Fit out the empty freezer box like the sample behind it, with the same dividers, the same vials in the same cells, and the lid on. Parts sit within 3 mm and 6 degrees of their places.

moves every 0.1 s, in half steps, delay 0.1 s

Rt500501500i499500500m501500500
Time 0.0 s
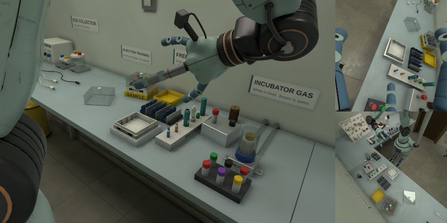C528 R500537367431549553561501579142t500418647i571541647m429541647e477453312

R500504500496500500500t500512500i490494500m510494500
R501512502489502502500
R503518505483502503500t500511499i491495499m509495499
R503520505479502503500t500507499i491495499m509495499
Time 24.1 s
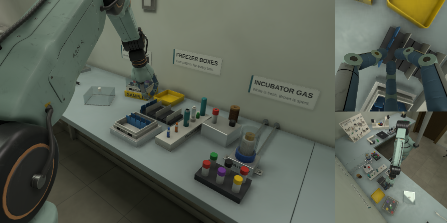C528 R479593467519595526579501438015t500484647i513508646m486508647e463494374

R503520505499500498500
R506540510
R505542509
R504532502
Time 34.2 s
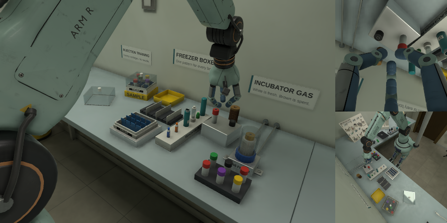C528 R548576417519595526421499562015t500484647i513508646m486508647e489472342

B498514500
R498500501 B497518500
B496522500
B496526500
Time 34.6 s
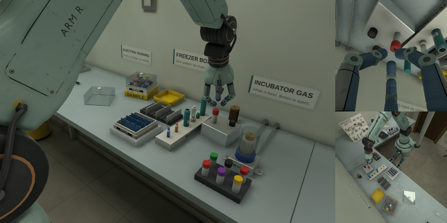C528 R543576420519595526421499562015t500484647i513508646m486508647e484472345

B496529500
B495532500
B495534500
B494536500
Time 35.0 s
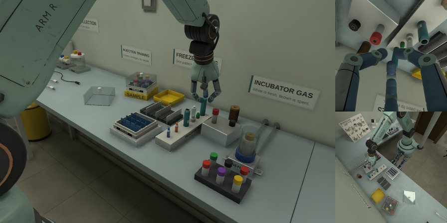C528 R533576427519595526421499562015t500484647i513508646m486508647e474472351

B494537500
B494538499
B494537499
B494537500
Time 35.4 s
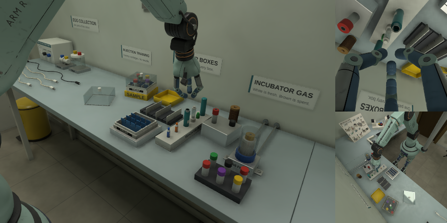C528 R517576436519595526422499562015t500484647i513508646m486508647e457472362

B495536500
B495534500
B495532500
B495529500
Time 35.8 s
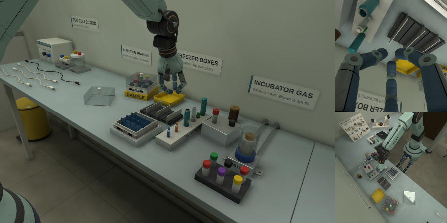C528 R505576443519595526422499562015t500484647i513508646m486508647e447472368

B496525500
B497522500
B498518500
B498514500
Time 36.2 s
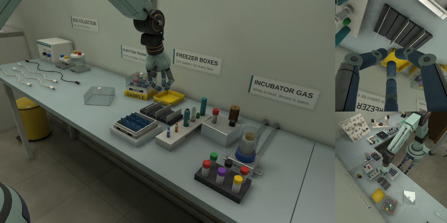C528 R496576449519595526422499562015t500484647i513508646m486508647e437472374

B498509500
hold
hold
hold
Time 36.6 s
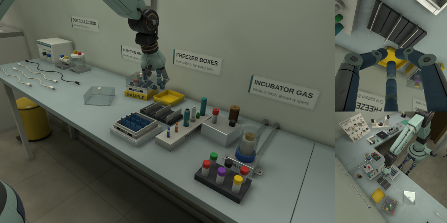C528 R492576451519595526422499562015t500484647i513508646m486508647e433472376

hold
hold
R503516505
R509536511
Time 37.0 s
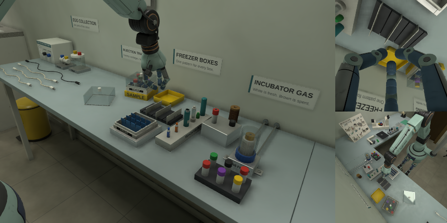C528 R492576451519595526422499562015t500484647i513508646m486508647e433472376

R509558511
R507568508
R504562502
R503548501
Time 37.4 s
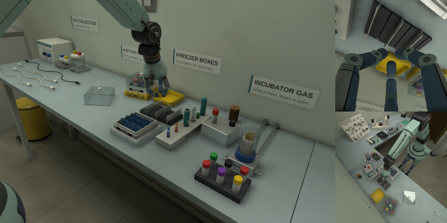C528 R494587453519595526422499562015t500484647i513508646m486508647e437477381

R500526500
hold
R500500500
hold
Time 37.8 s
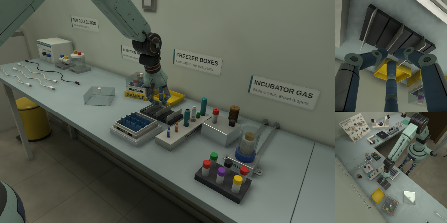C528 R494593453519595526422499562015t500484647i513508646m486508647e439480383

hold
hold
R504512507
R508524514498500501500
R511530519
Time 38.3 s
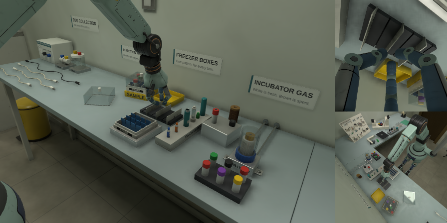C528 R495596454519595525422499562015t500484647i513508646m486508647e440483384

R510530517
R503526510
R500522504
R501520502500500500500
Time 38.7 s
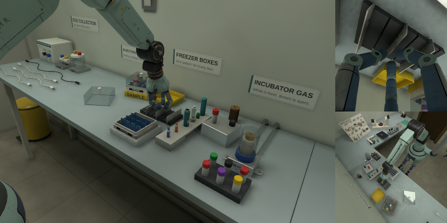C528 R496601457519595525422499562015t500484647i513508646m486508647e442487387

R500518500
R500512500
hold
hold
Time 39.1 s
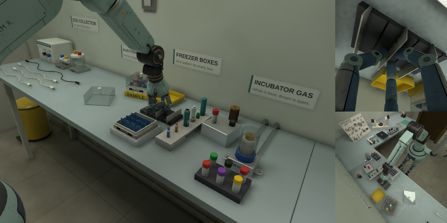C528 R496604457519595525422499562015t500484647i513508646m486508647e443489388

hold
Rt500506500i496497500m505497500
hold
Rt500506500i496497500m505497500
Rt500506500i496497500m505497500
Rt500501500i495497500m505497500
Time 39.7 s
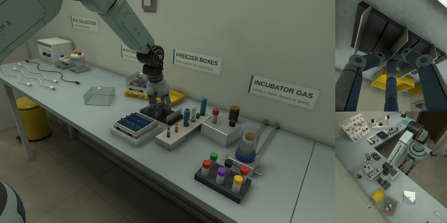C528 R496604457519595525422499562006t500490647i510506647m490506647e443489388

Rt500502499i499499499m504497499
Rt500514492i484491489m516490488
Rt500527482i472483475m528482474
Rt500534474i464479463m535478461
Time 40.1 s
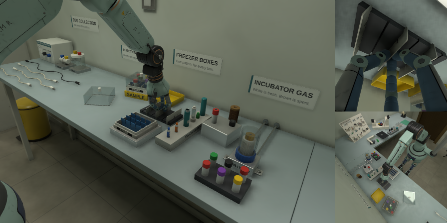C528 R496604457519595525422499562001t500491647i507505646m494505647e443489388

Rm534479463
R500490500m534479462
R500472500t500531476
R499454498
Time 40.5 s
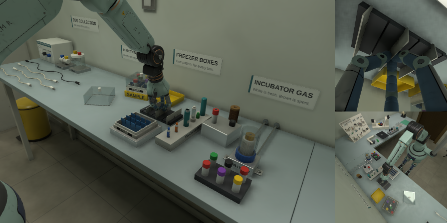C528 R496603457519595525422499562000t500493646i505504645m496504645e443489388

R499442498
R485438486
R464440466503500498500
R444452445
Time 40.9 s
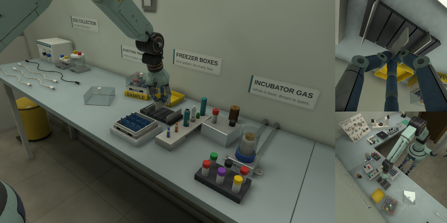C528 R494590455519595525422499562000t500493646i505504645m496504645e437478381

R433470433
R426484430
R426494430
R428504429
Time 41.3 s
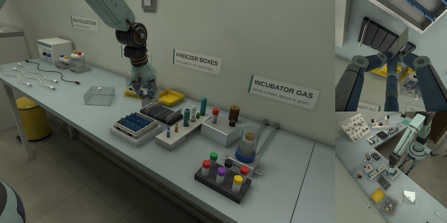C528 R482584443520594527422499562000t500493646i505504645m496504645e430468373

R438512437497500502500
R451518452
R466524469
R481520483
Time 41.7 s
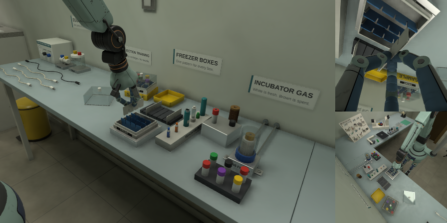C528 R468586429520595526422499562000t500493646i505504645m496504645e423461366

R494510494
hold
R500500500
hold
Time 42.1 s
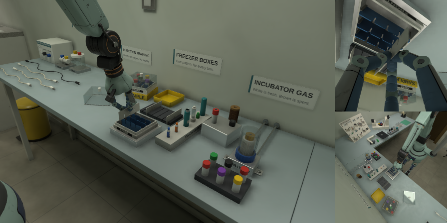C528 R466589427519595525422499562000t500493646i505504645m496504645e423461366

R503502501499500503500
R507506505498500508500
R507508508499498510500
R503506505
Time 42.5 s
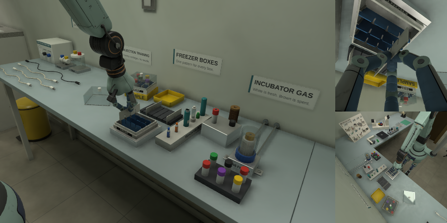C528 R466590427516596525422497562000t500493646i505504645m496504645e424462367

R500510500
R500514500
R500516500
R500516500
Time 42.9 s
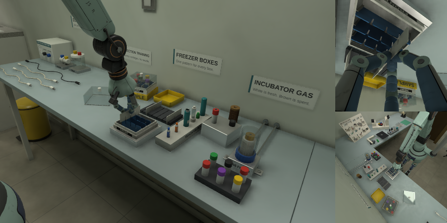C528 R467592428514596525421496561000t500493646i505504645m496504645e425463368

R500516500
R500514500
R500512500
R500512500
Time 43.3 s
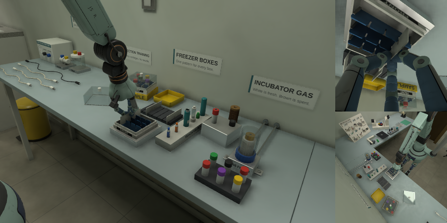C528 R467595428514596525421496561000t500493646i505504645m496504645e427465370

R499510498
hold
hold
hold
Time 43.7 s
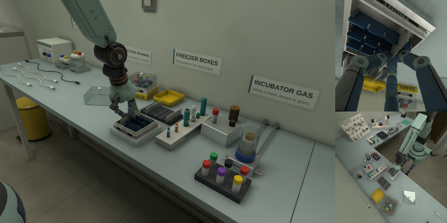C528 R467597428514596525421496561000t500493646i505504645m496504645e428466371

Rt500524483i472483475m528482474
Rt500509495i489494493m511493493
R500500500t500499500i501500500m499500500
Rt500497500i502501500m498501500
Rt500495500i504502500m496502500
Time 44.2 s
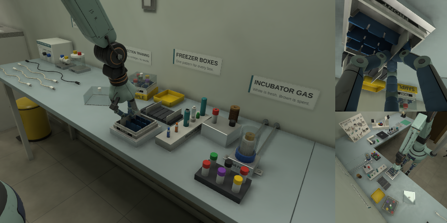C528 R467597428514596525421496561002t500491646i507506646m494506646e428466371

Rt500493500i505502500m494502500
Rt500493500i505502501m494502500
Rt500494500
Rt500495501m497501501
